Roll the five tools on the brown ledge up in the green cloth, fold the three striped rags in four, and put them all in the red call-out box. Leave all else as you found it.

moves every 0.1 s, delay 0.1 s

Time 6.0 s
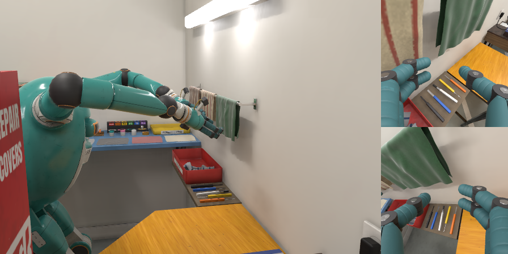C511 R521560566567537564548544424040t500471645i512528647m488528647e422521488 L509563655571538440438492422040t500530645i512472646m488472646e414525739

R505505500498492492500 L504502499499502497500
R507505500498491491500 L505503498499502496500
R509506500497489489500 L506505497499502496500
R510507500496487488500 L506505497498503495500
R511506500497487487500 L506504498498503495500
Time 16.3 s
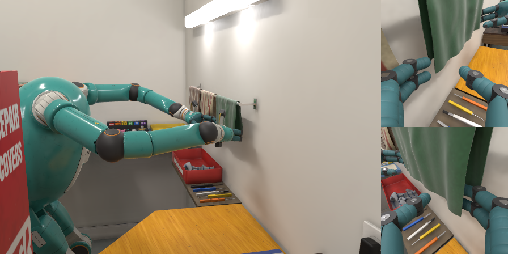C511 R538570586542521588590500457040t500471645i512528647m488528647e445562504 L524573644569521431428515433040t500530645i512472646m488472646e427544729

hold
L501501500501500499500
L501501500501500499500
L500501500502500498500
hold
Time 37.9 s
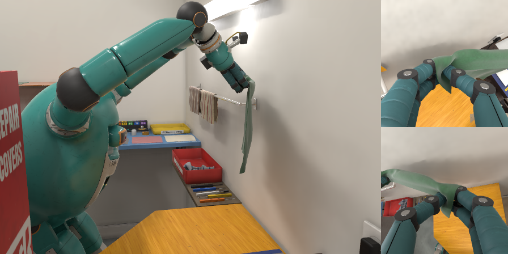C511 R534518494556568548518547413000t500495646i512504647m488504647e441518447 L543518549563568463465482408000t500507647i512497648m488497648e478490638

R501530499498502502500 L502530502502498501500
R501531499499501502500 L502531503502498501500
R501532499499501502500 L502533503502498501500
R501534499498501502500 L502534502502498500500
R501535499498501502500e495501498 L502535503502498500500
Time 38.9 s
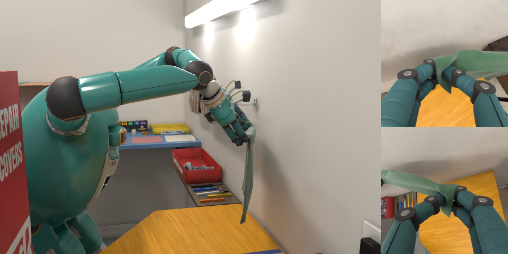C511 R536556495553574541510542410000t500495646i512504647m488503647e436522444 L545556549563572471471487405000t500507647i512497648m488497647e485500635

R501533498 L501534503502498501500
R500526499499501501500 L501527503
R500518498499501501500 L500519503501499500500
R500509499 L500509503
R500504499 L501503503501499500500
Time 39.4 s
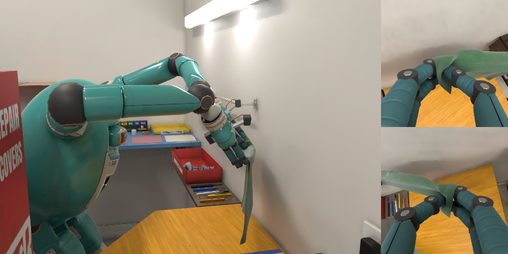C511 R536570495551576539508541409000t500495646i512504647m488503647e437525444 L545570549563573474473489404000t500507647i512497648m488497647e488507633

R500501498 L501501503
hold
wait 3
R500504498 L500504503
R500509498499501500500 L500509502
R500514499 L501515502
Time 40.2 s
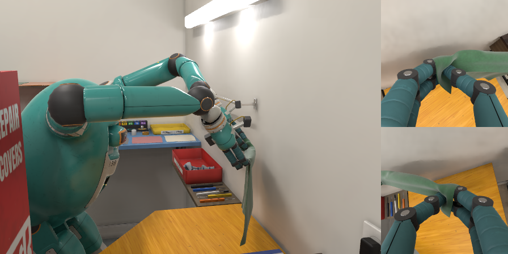C511 R536571495552576539508541409000t500495646i512504647m488503647e437526444 L545571549563573474473489404000t500507647i512497648m488497647e488507632

R500516499 L501518502
R500519499 L500519502
R499520500 L498520502
R496519501500500501500 L495519503500500501500e502506501
R492518501500500502500 L492518504499501503500e502505503
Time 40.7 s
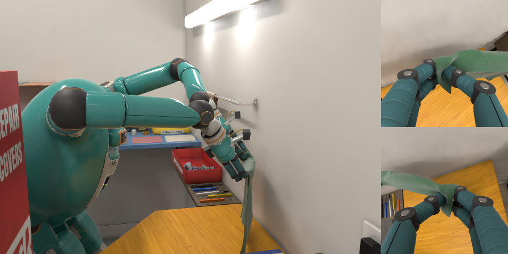C511 R536580495552576538508541409000t500495646i512504647m488503647e438528444 L545581549563574475473490404000t500507647i512497648m488497647e490513631

R487516501500500502500 L488516505499501503500
R482516501500501502500 L483516505498501504500
R481514502500500502500 L481514505498501504500
R480515502500500503500 L481515506498502504500
R482515502500500504500 L483515506499502505500
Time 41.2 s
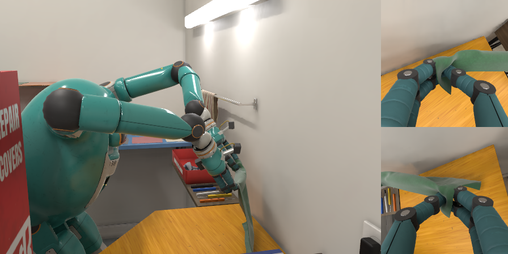C511 R528589497549578539506541409000t500495646i512504647m488503647e434528442 L537590550558576471472485405000t500507647i512497648m488497647e491515634

R483515502500500505500 L484514505499501506500
R484515501500500506500 L484515505498501507500
R484515501500500506500 L484515505498501507500
R484515502500501506500 L484515505498501507500e501505506
R484515502500501506500 L484515505499501507500
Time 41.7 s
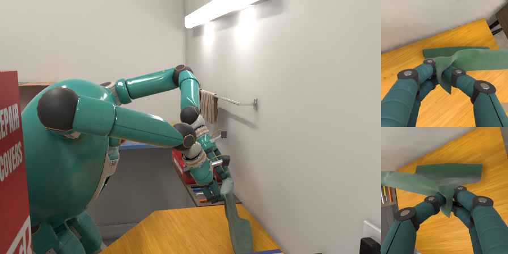C511 R519598498542582539503542409000t500495646i512504647m488503647e432528442 L528598552548581466470479407000t500507647i512497648m488497647e493519638

R483515502500500506500 L484515505499501507500
R483515502500500506500 L484515505498501507500
R484515502500500506500 L484514505498502508500
R484515502500500506500 L483514505498502508500
R483515502500500506500 L484514505499501507500
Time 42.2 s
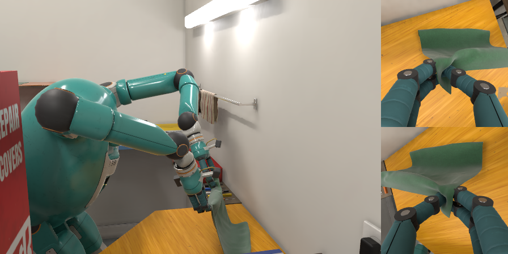C511 R510606500534586539497542410000t500495646i512504647m488503647e431528441 L519606553536585463471472408000t500507647i512497648m488497647e493523642

R483515502500500506500 L484514504499501507500
R483514502501500506500 L483514505498501507500
R483514502501500506500 L483515505498501507500e501508506
R483514502500500506500 L483514505499501507500e501507504
R483515502500500506500 L483514504499501507500e501508504
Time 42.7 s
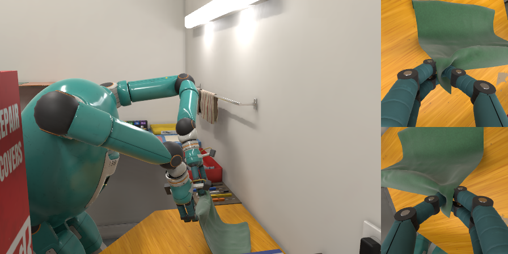C511 R501614501524588540492543410000t500495646i512504647m488503647e431530441 L510614555524588459473465410000t500507647i512497648m488497647e494528645

R484514502500500506500e503500501 L483513504499500507500e500508505
R484514502500500506500 L483514505499500508500e500509505
R484514502500500506500 L483514505499500508500e500509505
R482516502500500506500 L483515505499500507500e501511505
R483514502500500506500 L483514504499501507500e500510505
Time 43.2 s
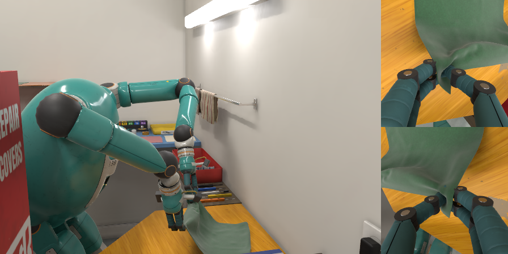C511 R492622503515590541488543410000t500495646i512504647m488503647e432531441 L501622557512589457477460411000t500507647i512497648m488497647e494534647

R482514503500500506500 L483514505499500507500e500511505
R483513503500500506500 L483512504499500507500e500510505
R482515502500500506500 L482515505499500508500e500512504
R483514502500500506500 L483513504499500507500
R483514502501500506500 L483513504499500507500
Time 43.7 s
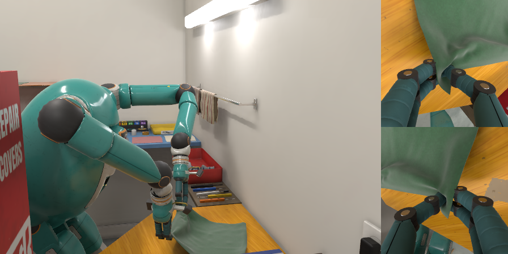C511 R483629505506591541483542411000t500495646i512504647m488503647e433534441 L492629558501589455481456412000t500507647i512497648m488497647e495540648

R483514502501500506500 L482514505499500507500
R483514503500500506500 L483513505499500507500
R484513503500500506500 L484512504499501507500
R486511502500500505500 L486511504499501506500
R489509501500499504500 L488509503499500504500
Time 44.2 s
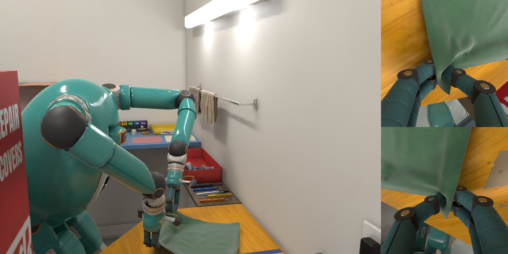C511 R473637506496591542478540411000t500495646i512504647m488503647e434537441 L482637560489588453487452413000t500507647i512497648m488497647e494546650

R492506501500499503500 L492506502499500503500
R496503500 L496502502500500502500
hold
hold
L500500501
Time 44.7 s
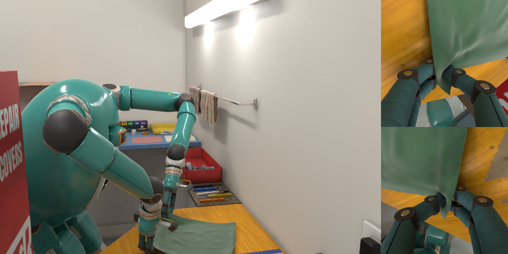C511 R469640507492590542477540411000t500495646i512504647m488503647e434539441 L478640561484587452489451414000t500507647i512497648m488497647e494549651

Rm500487493 Lt500481490i500514493m500514493
R500500499t500509494i500494496m500495496 Lt500490494i500505496m500505496
Rt500492498i500510499m500510499 Lt500507498i500490499m500490499
Rt500480499i500517499m500517499 L500499501t500518499i500484499m500484499
Rt500478500i500521500m500521500 Lt500520500i500480500m500480500
R500499500t500485501 Lt500514500i500484500m500484500
Lt500505500
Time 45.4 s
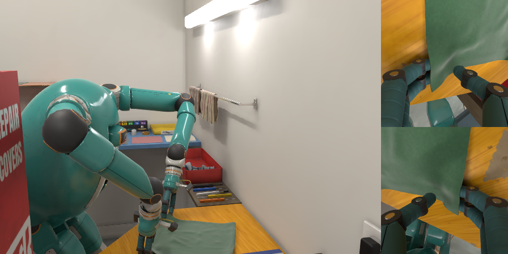C511 R469640507492590542477540411027t500476645i512520646m488520646e434539441 L478639561484587453489451414026t500524646i512483646m488481646e494549651

Rt500499500i500506501 Li500491501m500496500
Li500491502m500497501
Ri500505501 L500501501i500491502m500497501
R500500499i500506502 L500501502i500491502
L500501502i500490502m500497501
R500500498i500507502 L500500502
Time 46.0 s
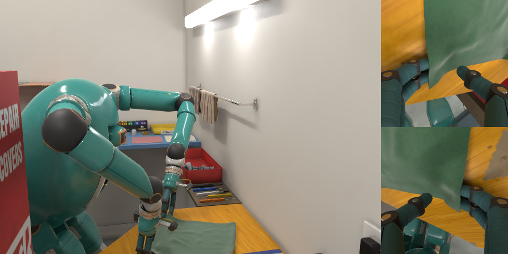C511 R469639506492590542477540411034t500473645i512524646m488526646e434539441 L478639561484587452489451414033t500527646i512477645m488475646e494549651

R500500498 L500500502i500490502
L500500502
R500500499 Li500491502m500500499
Ri500507502 L500501502m500501500
Li500492502m500501500
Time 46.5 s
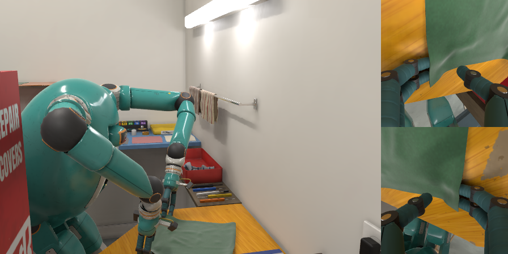C511 R469639506492590542477540411035t500473645i512525647m488526646e434538441 L478638562484587452489451414036t500527646i512474646m488474647e494548652

hold
hold
R498497492499500502500t500491500i500516500m500509500 L500498509t500507500i500484502m500493500e499494506
R497493485497500505500t500487501i500522500m500512501 L500494517i500482501e498489514
R499488484496501506500t500489500i500521499 L501490521501499500500t500506500i500483501
R501485486495503506500i500505499m500506500 L503488521503498500500i500489500
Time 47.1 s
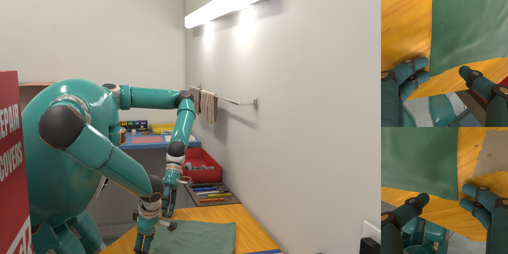C511 R468637503489591540476537410052t500466645i512538647m488532647e432536441 L479637565485587452489451414047t500531646i512466648m488470647e493546655

R505483490494507505500i500495500 L507483516505497498500i500500499
R509483495493511503500i500492500 L509481511508497497500i500508499
R513483499493513502500 L510480508509496497500i500510499
R516484501493514502500 L511481506509496497500
R517486502493514502500 L513484506509496496500
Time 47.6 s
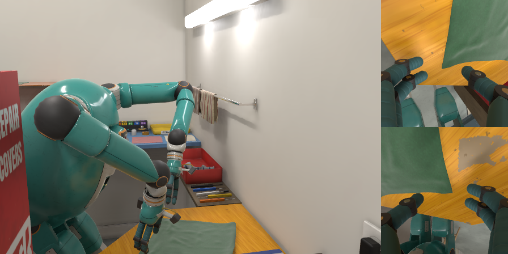C511 R472628498487594532460525412061t500461645i512539647m488538647e431532441 L482628573490592461493461408052t500534646i512463647m488467647e492536659

R517487501493513501500 L513488506509496496500
R516488500493513501500 L513493508507496496500e499485492
R514489499494514502500 L513497509506496497500
R513490498496515501500 L512500510505497497500
R512492497496515501500 L512501511505497497500
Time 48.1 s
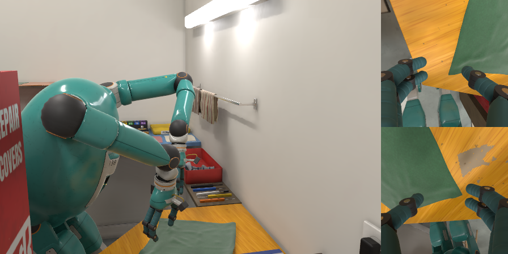C511 R480621498492597523437513423061t500461645i512539647m488538647e434531442 L490622578500597474498474403050t500534646i512466647m488467647e492527656

R512491497496515501500 L513499511504497497500
R512491497497514501500 L513500512504497498500
R512491496497514500500 L513501513504497498500
R512491496496515500500 L513501513504497497500
R512492496496515501500 L513501513504497497500
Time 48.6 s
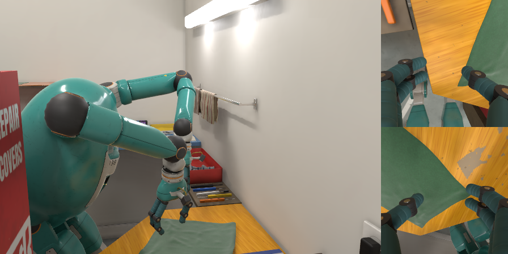C511 R487616496496598518418507443061t500461645i512539647m488538647e436530442 L497623584505598482502482402050t500534646i512466647m488467647e491525657

R511492495496515501500 L513501513504497497500
R511492495496515501500 L514501514504497497500
R511493495496515501500 L514501514503497498500
R511494494497515501500 L514501515503497498500
R511494494497514500500 L514502516504497497500
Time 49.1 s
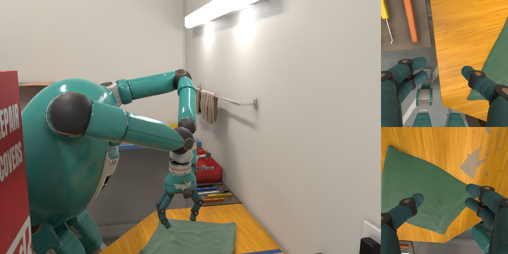C511 R493612493499599511405502469061t500461645i512539647m488538647e438531443 L504623592511599490507489401050t500534646i512466647m488467647e490524659

R511494494496514500500 L514502516504497497500e499496501
R511495494496515501500e507498504 L514503516504496497500
R510496493496515501500e507498503 L514503516504496497500
R510496493496515501500 L515502516504497497500
R508499493497513501500 L514504516504497498500
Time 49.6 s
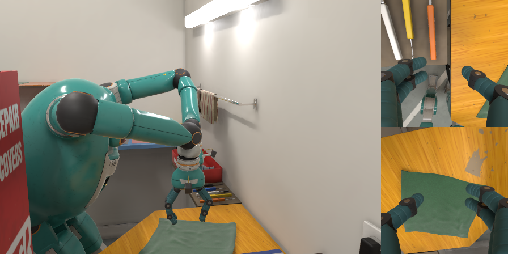C511 R499609489500600505400500497061t500461645i512539647m488538647e441530444 L512624601517599498513495401050t500534646i512466647m488467647e490523661

R508499493497512500500 L512504514503498498500
R506499495497509500500 L509503511502498498500
R504499497498506500500 L506502508502499499500
R502500498499504500500 L503501505
hold
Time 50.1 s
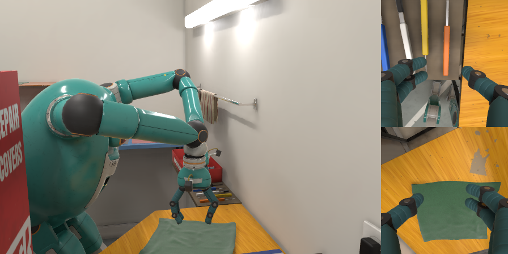C511 R503608486500600500401500516061t500461645i512539647m488538647e444531445 L518626608520598503517500402050t500534646i512466647m488467647e489524662

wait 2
Lt500502501i500499501m500498501
Lt500512503i500489503m500488503
Lt500526503i500477503m500478502
Lt500535499i500466499m500467499
Lt500529497m500470497
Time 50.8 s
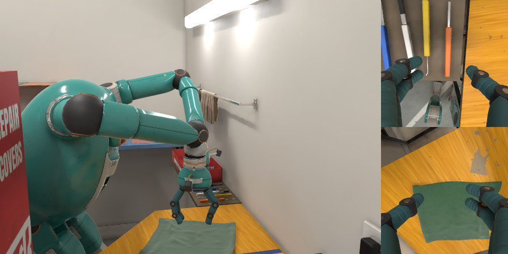C511 R503608486500600500402500518061t500461645i512539647m488538647e444531445 L518626608520598504517500401074t500546649i512455650m488456650e489524663

Lt500516497i500482497
Lt500507498
hold
hold
L501501500t500492500i500508500m500508500
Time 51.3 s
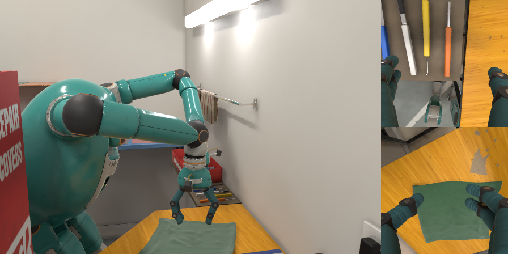C511 R503608486500600500402500518061t500461645i512539647m488538647e444531445 L518626608520598504517500401126t500575646i512426647m488427647e489524663

L501502500t500488500i500512500m500512500
L501502499500499501500t500489500i500511500m500511500
L502503499t500491499i500510499m500510499
L503503500499500501500t500493499i500510499m500510499
L502504500499500502500t500494500i500510500m500511500
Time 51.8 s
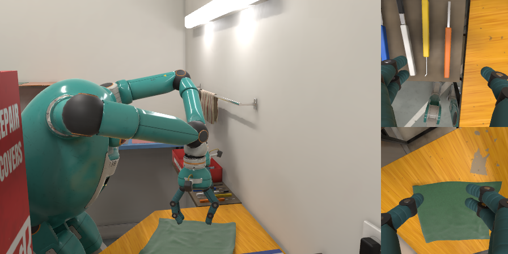C511 R503608486500600500402500518061t500461645i512539647m488538647e444531445 L519627608519598504518500402105t500562646i512440647m488440647e490525662

L503503500t500494500i500512500m500512500
L503503499500500502500t500493500i500512496m500512495
L502504500t500492500i500512492m500512491
L502504500499499502500t500492500i500513485m500513485
L503504500t500491497i500512488m500512489
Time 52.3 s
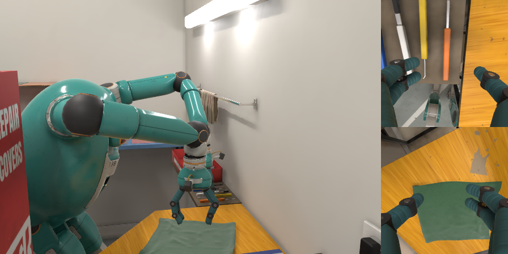C511 R503608486500600500402500518061t500461645i512539647m488538647e444531445 L520629608516599503518500402075t500551646i512459643m488460642e490527662

L503504500500500501500t500491493i500511492m500511493
L503504500500500502500t500491490i500510498m500510498
L503503500t500488487i500506499m500506499
L502504500499499502500t500489491i500505500m500505500
L502504500t500492495i500504500m500503500
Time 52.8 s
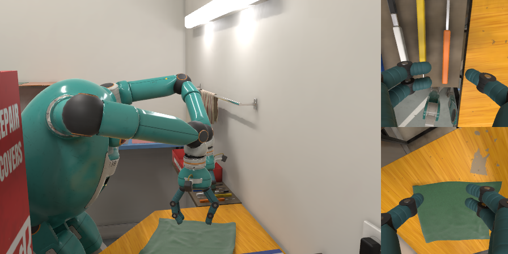C511 R503608486500600500402500518061t500461645i512539647m488538647e444531445 L522631608512599502519500402042t500535635i512476631m488477631e491529661

L502504500500500502500t500494498
L503503499t500495500
L503504499500500501500t500496500
L503504500499500502500t500495499i500502499m500502499
L502504500499499502500t500497500i500500499m500501500
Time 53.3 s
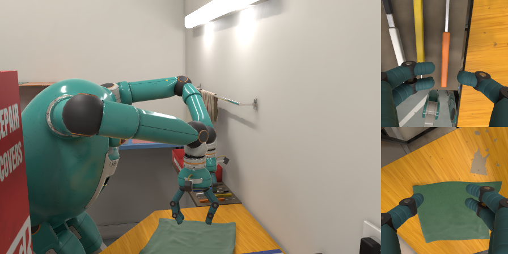C511 R503608486500600500402500518061t500461645i512539647m488538647e444531445 L523633608509600502519500402028t500525630i512480631m488479631e491531660

L502503500t500498499i500502499m500502499
L503503500500500501500t500496498i500504499m500504499
L502503500500500502500t500499500i500499500m500499500
L501503500i500498501
Lm500498501
